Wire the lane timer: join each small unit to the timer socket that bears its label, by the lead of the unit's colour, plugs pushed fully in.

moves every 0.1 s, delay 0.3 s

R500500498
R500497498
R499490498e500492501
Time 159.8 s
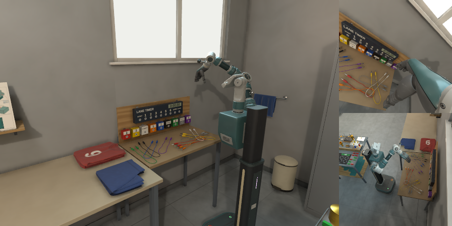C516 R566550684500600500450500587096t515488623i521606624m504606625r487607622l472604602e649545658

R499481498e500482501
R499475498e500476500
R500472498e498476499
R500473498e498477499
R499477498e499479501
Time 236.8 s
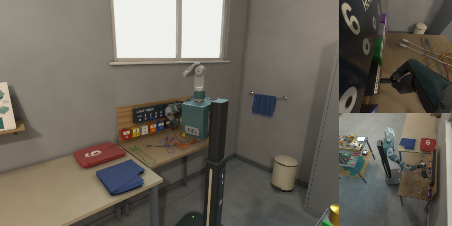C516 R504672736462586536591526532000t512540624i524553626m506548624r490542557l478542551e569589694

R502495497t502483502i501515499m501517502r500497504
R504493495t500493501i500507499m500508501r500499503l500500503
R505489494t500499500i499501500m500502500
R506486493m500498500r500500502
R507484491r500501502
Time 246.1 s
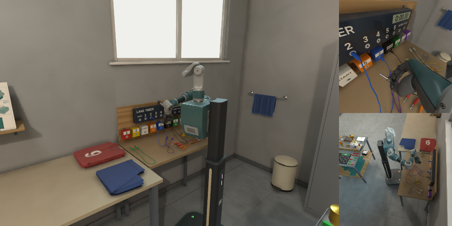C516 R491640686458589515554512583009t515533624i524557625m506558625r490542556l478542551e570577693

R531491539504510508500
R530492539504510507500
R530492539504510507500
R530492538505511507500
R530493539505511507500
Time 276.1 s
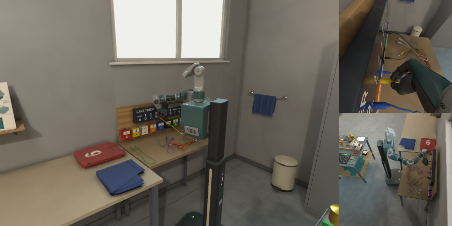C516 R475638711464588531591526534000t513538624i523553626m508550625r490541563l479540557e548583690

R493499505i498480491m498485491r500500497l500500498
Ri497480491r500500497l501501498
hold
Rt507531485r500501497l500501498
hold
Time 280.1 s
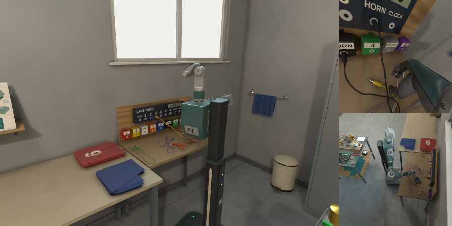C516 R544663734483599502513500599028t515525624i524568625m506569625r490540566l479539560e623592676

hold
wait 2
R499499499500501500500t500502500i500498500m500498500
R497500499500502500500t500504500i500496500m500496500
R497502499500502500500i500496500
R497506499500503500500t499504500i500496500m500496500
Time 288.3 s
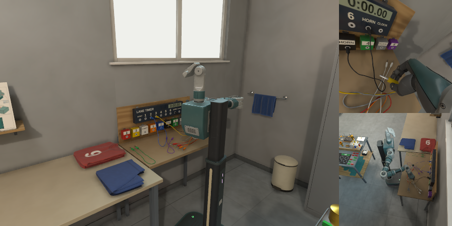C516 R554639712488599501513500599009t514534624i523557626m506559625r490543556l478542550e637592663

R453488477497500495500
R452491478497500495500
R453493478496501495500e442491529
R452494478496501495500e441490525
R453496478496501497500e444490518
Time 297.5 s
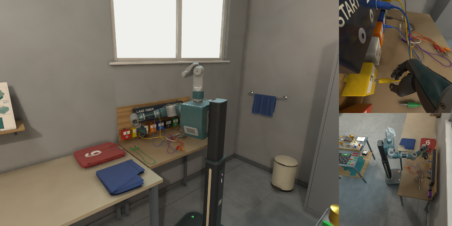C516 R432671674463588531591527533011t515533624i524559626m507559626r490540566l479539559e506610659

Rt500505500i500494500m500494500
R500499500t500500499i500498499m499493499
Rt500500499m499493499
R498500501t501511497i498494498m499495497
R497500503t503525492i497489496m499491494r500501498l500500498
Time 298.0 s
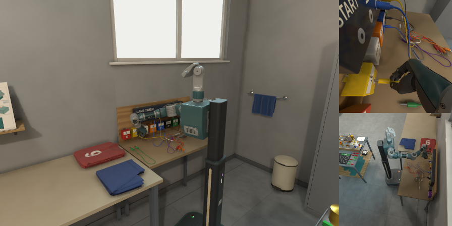C516 R433671674463588531591526533002t515535625i524551626m507553626r490540566l479539560e506610660

R495499504t505536485i495484493m499486491r500500497
R493499505t506537482i494482491m499485490l501500497
R492499506t506534483i494482492m499486491r500500497
R491500508t505529487i494485493m500490494r500500497l501501498
R490500510t504523490i495487494m500493496l500500498
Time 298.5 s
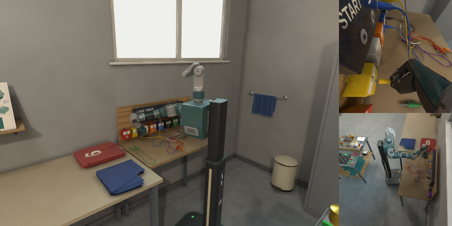C516 R432671674464588531591526533000t514538625i525550626m505548624r490540563l479539558e505609658

R492500507t503518494i496489496m500495498r500500497l500500498
R492500506t502512496i497492497m500498499r499501498l500501498
R492500507t502509498i498492498m500499500r499501500l500501500
hold
Rt502509497r500500502l500499502
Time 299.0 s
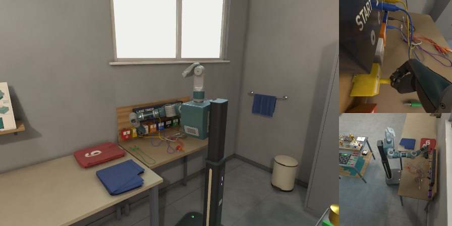C516 R430671677464588531591526533000t514539625i524552626m506549624r490540559l479540554e503609655

Rr500500502
hold
R494501506
R497500502t502503499i499497499m500502500r500500502l501500501
R501499498t502494500i500508501m500512501l501500502
R501499498t502487500i499513499m500517500r500499503l500500502
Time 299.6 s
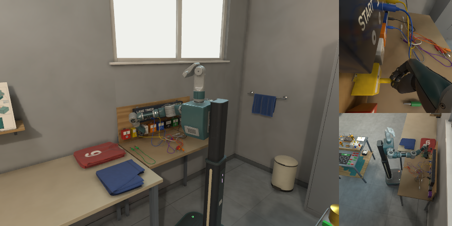C516 R430671677464588531591526533000t513539624i525553626m506550625r490541562l478540556e502609655

R502499498t501486500i500515500m500516499r500500502l500500502
R502497497i499512498r500500502
R503495496t500496500i499505499m500504500
R504492496m500500501
R505490495i500499500m500499500l500500501
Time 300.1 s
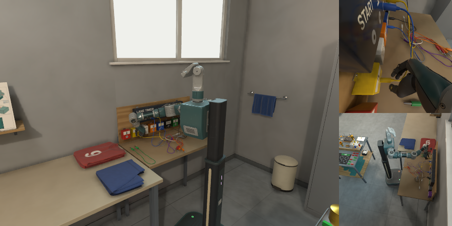C516 R430670676463588531591526533027t515526624i524568626m506568625r490540565l478539559e504608658

R506486494m500499500
R508484493
R511482490500499498500
R516482486499498497500e507488511
R525478483498497496500e511479517
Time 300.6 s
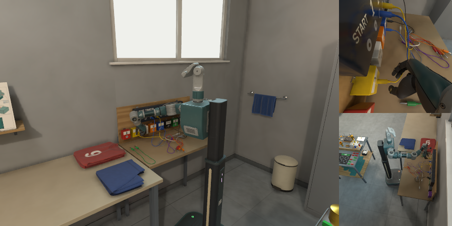C516 R432665674463587531590527533029t515525624i524568625m506568625r490540566l478539560e506606661

R534474483498496496500e517467523
R541473487498495496500e521460525
R545476492499495496500
R547479498499496495500
R548482502498496495500e529445516
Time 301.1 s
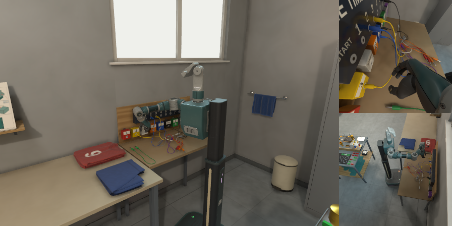C516 R447653667466590527590522539029t515525624i524568625m506568625r490540566l478539560e514593671

R548485506498495495500e528433510
R550486508499496495500e533448510
R551492509498496495500e538479515
R550493512498496495500e542489517
R549496513498496495500
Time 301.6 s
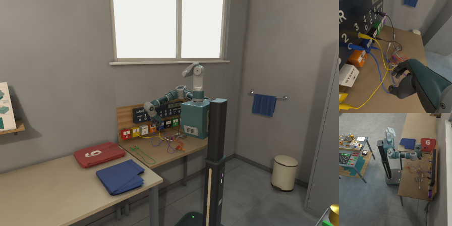C516 R472645668471593522587516546029t515525624i524568625m506568625r490540566l478539560e530570680

R548498512499496495500
R548501511499496495500
R548504511499496495500
R548509512500495495500
R548512512500495495500
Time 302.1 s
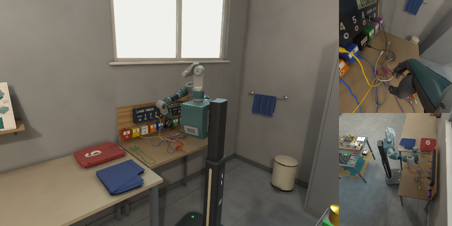C516 R498644675477596518585511552029t515525624i524568625m506568625r490540566l478539560e552567688

R546516510499496495500
R544520509499496495500
R541526507500496495500
R538529506500496496500
R530527503500497496500
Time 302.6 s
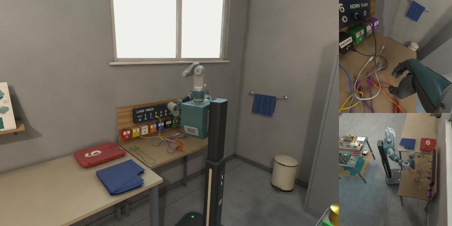C516 R522651682484598514581505559029t515525624i524568625m506568625r490540566l478539560e576573692

R521522501500498496500e515517499
R510513499
hold
hold
hold
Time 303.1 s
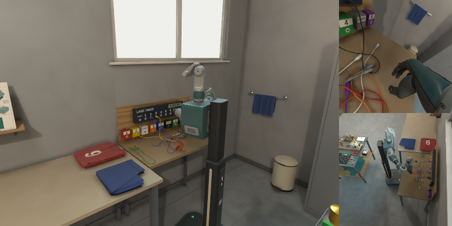C516 R536664684489599513578500563029t515525624i524568625m506568625r490540566l478539560e587582692

R500499499500499500500
R499499499t500503500i500498500m500497500
R491501497500496500500i500499500m500499500
R480504496500491500500t500509498i499497499m500496499r500500499l501500499
R469508496500487500500t500502500i500497500m500498500r500500501l501500500
R462511495500484500500t500506499m500497499r500500499l501500499
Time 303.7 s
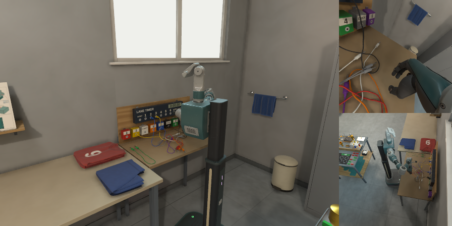C516 R536663684489599513577500564026t515526624i524567625m506567625r490540566l478539560e585582692

R459514495500483501500t500498501i501501501m500499501r500500501l500499500
R460516495500483501500t500501500i499500500m500499500e468507501
R461517495500483501500t500497500i500499500m500500501e473515500
R462517495500483501500t500498500i500499500
R469516496500485500500
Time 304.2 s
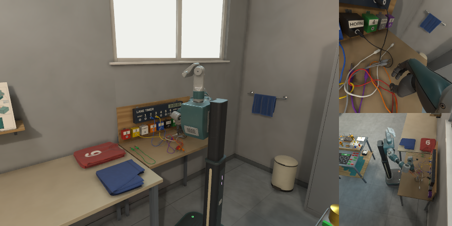C516 R518669682486599510558500581018t515531624i524565625m506564625r490540566l479539559e567583693

R476513497501488500500
R486514498500493501500e493513499
R494517499500498501500
R498517501e500516500
R498513500e498513499
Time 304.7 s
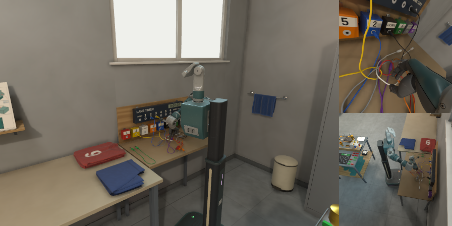C516 R501677680484599506535500593020t515529624i524565625m506564626r490540566l479539559e557589692

R499507499
hold
hold
hold
Rt500504500i500495500m500494499
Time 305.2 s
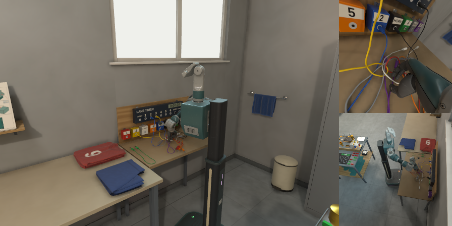C516 R500684681483598506535500594020t515529624i524565625m506564626r490540566l479539559e556594692

hold
Ri500495500
Rt500504500i500495500m500496500
Ri500495500m500496500
Rt500503500i500495500m500496500
Rt500504500i500494500m500496500
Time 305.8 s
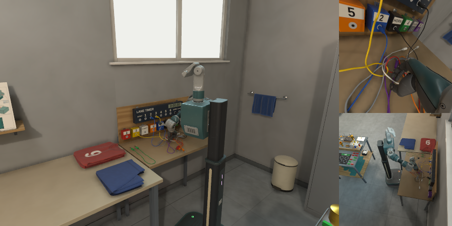C516 R500684681483598506535500594011t515533624i524559625m506558625r490540566l479539559e556594692

Rm500496500
Rt500504500i500494499m500496500
Rt500505500i500493498m500495500
Rt500506500m500495500
Rt500503499i499498499m500498499
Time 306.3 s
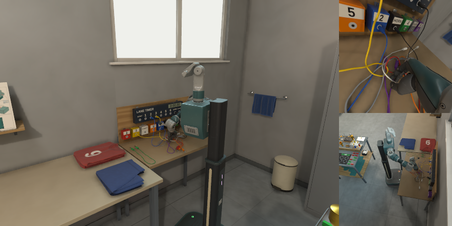C516 R500684681483598506535500594002t515536625i524553626m506553625r490540566l479539559e556594692

Rt500512496i497495498m500494496r500500499l500501499
Rt501520493i496491497m499490495r500500497l501501498
Rt502524491i496488496m499488494l501501497
Rr500500497
Rt502522491r500500497l501500498
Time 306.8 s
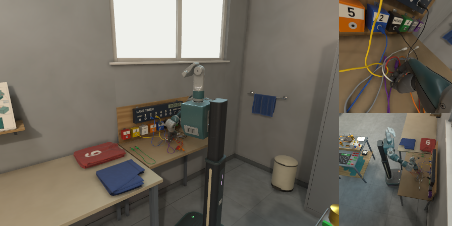C516 R500684681483598506535500594000t515538625i524550625m507551626r490540566l478539559e556594692

Rt502522491i496491496r500500497l500500498
Rr500500497l500500498
Rr500500497l500500498
Rm497490495l500501498
Rr500501497l500501498
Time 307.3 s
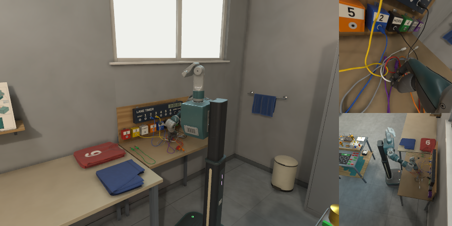C516 R500684681483598506535500594000t515540625i523547624m508549625r490540561l479540555e556594692

R499498496l500501498
R497495490500499500500l500501498
R494490483r500501499
R492486476500499500500
R491483472500498500500r499501499
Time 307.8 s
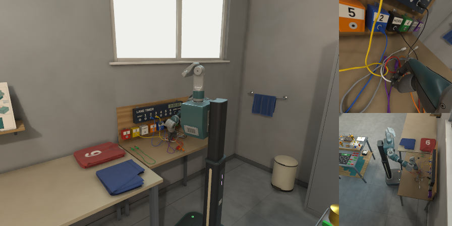C516 R500683679483598506535500594000t515540625i522547624m508548625r490541557l478541552e555594692

R490483470r499501499
R490482470500499500500
R490483471500498500500r500501499
R490482472
R490482472500498500500
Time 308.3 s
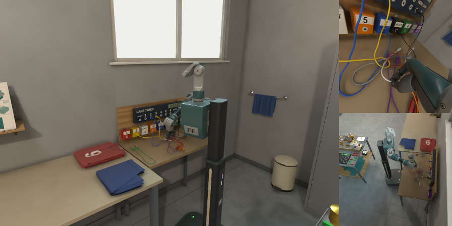C516 R495675666483598506533500595000t515540625i522547624m508548625r490542556l478542551e546592690

R490481472
R489481472500499500500
R489480472500498500500e469470483
R490480472e468460481
R490479473500498500500e473465480
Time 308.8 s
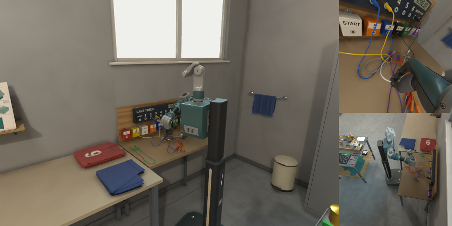C516 R490666652483598505530500595000t515540625i522547624m508548625r490543556l478542551e534590685

R490480473e477474480
R490480474500499500500e478473478
R489480473500498500500e479471476
R491482476e484480480
R493486481e489488486
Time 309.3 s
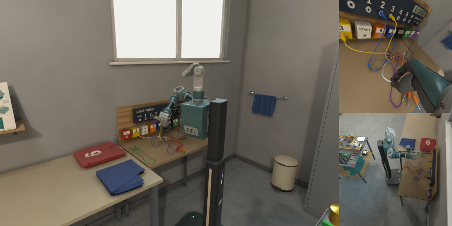C516 R484656638483598505527500596000t515540625i522547624m508548625r490543556l478542551e520573674

R496492488e494496493
R498496494
hold
R500499498500499500500
hold
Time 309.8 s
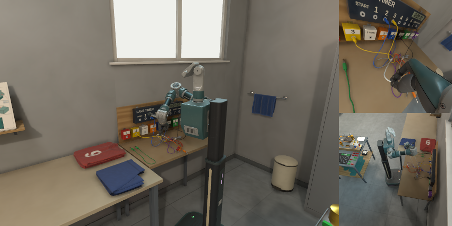C516 R481650630483598504526500597000t515540625i522547624m508548625r490543556l478542551e514567667

hold
hold
R499493501500499500500
R497485503500498500500
R496476505500497500500e512473498
R495471505500496500500e515466496
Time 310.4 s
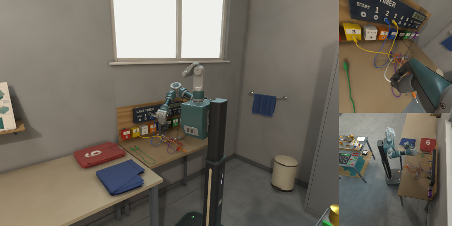C516 R481649630483598504525500597000t515540625i522547624m508548625r490543556l478542551e515566668

R493467505501495500500
R493467506500494500500
R494467506500495500500
R494466505500495500500
R493466502500495500500
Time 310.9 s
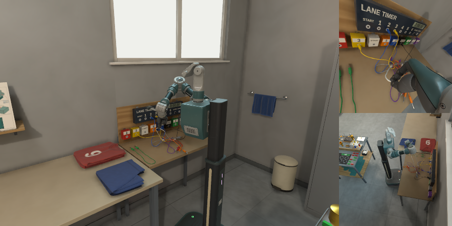C516 R478634634483598503517500599000t514540625i522547624m508548625r490543556l478542551e523553668

R493466501500495500500
R494466500500495500500
R494466499501495500500e516478493
R493466498501495500500e516473488
R492466496500495500500e514478490
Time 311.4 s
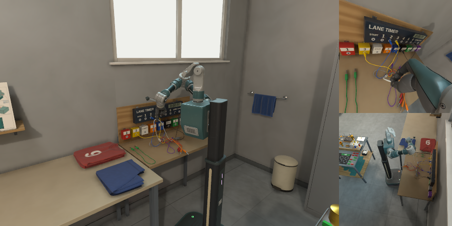C516 R475616636482598501508501600000t515540625i522547624m508548625r490543556l478542551e531545669

R493467496500495500500e511486495
R492467497500495500500e509490497
R491467497500494500500e507492496
R490467497500495500500e506492495
R488468497500495500500
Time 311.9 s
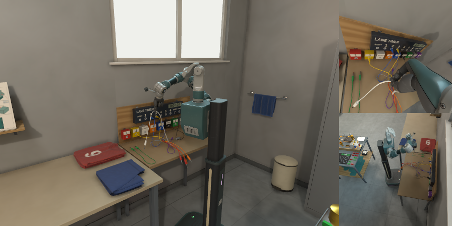C516 R471599635482598500499500600000t515540625i522547624m508548625r490543556l478542551e538535665

R486468497500495500500
R485469498500495500500
R485471498501495500500
R487476498501496501500
R490482498500497501500
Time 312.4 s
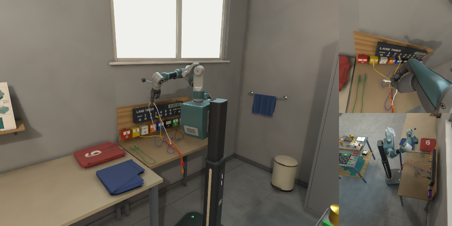C516 R464582634483599498489500599000t515540625i522547624m508548625r490543556l478542551e539532662

R495490499500498500500
hold
hold
hold
hold
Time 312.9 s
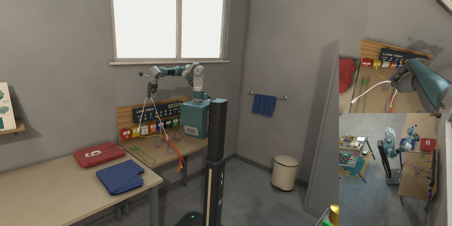C516 R460575634483599497484500599000t515540625i522547624m508548625r490543556l478542551e539530660

hold
hold
hold
hold
hold
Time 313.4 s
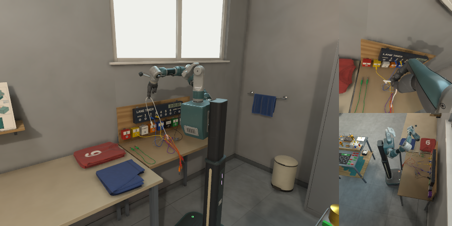C516 R460575634483599498484500599000t515540625i522547624m508548625r490543556l478542551e539530660

hold
hold
hold
hold
hold
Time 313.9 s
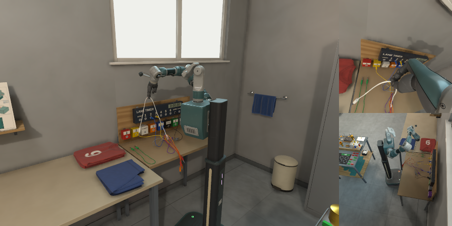C516 R460575634483599497484500599000t515540625i522547624m508548625r490543556l478542551e539530660

hold
hold
hold
hold
hold
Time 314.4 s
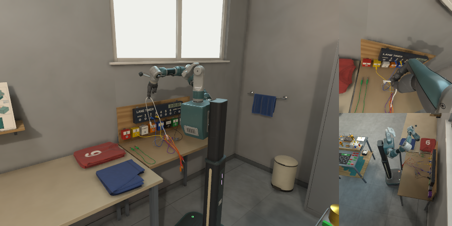C516 R460575634483599497484500599000t515540625i522547624m508548625r490543556l478542551e539530660

hold
hold
hold
hold
hold
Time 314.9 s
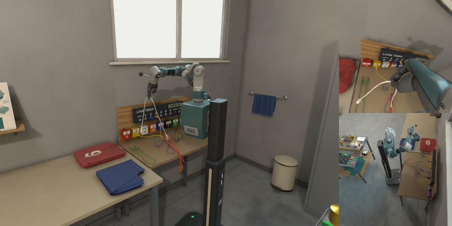C516 R460575634483599497484500599000t515540625i522547624m508548625r490543556l478542551e539530660

hold
hold
hold
hold
hold
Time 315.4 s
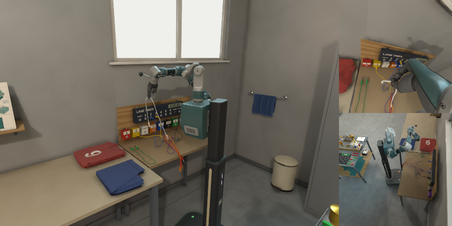C516 R460575634483599497484500599000t515540625i522547624m508548625r490543556l478542551e539530660

hold
hold
hold
hold
hold
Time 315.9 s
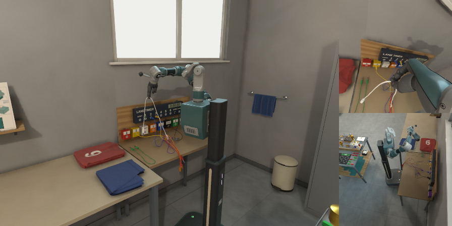C516 R460575634483599497484500599000t515540625i522547624m508548625r490543556l478542551e539530660

hold
hold
hold
hold
hold
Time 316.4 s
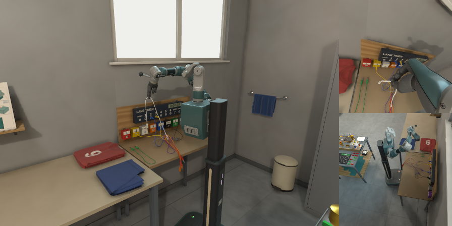C516 R460575634483599497484500599000t515540625i522547624m508548625r490543556l478542551e539530660

hold
hold
hold
hold
hold
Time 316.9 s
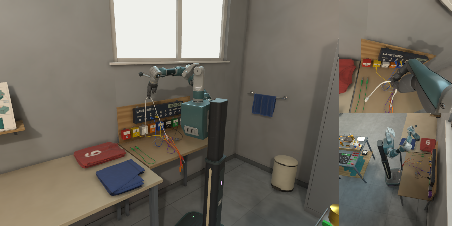C516 R460575634483599497484500599000t515540625i522547624m508548625r490543556l478542551e539530660

hold
hold
hold
hold
hold
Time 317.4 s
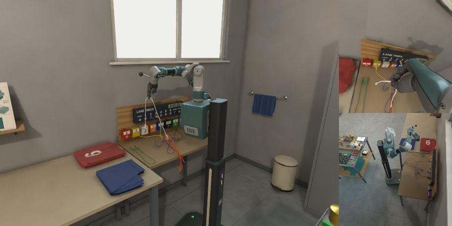C516 R460575634483599497484500599000t515540625i522547624m508548625r490543556l478542551e539530660

hold
hold
hold
hold
hold
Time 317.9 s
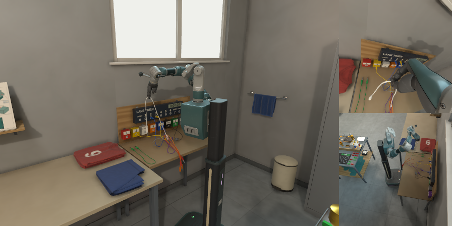C516 R460575634483599497484500599000t515540625i522547624m508548625r490543556l478542551e539530660

hold
hold
hold
hold
hold
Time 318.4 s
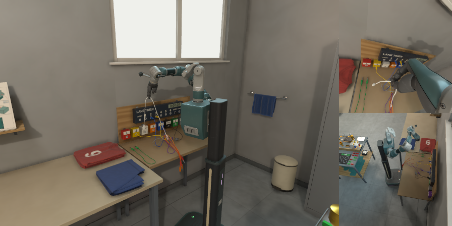C516 R460575634483599497484500599000t515540625i522547624m508548625r490543556l478542551e539530660

hold
hold
hold
hold
hold
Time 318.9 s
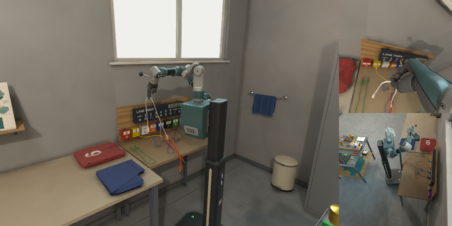C516 R460575634483599497484500599000t515540625i522547624m508548625r490543556l478542551e539530660

hold
hold
hold
hold
hold
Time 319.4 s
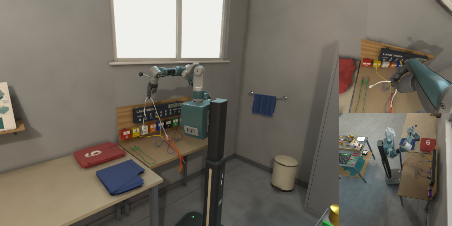C516 R460575634483599497484500599000t515540625i522547624m508548625r490543556l478542551e539530660

hold
hold
hold
hold
hold
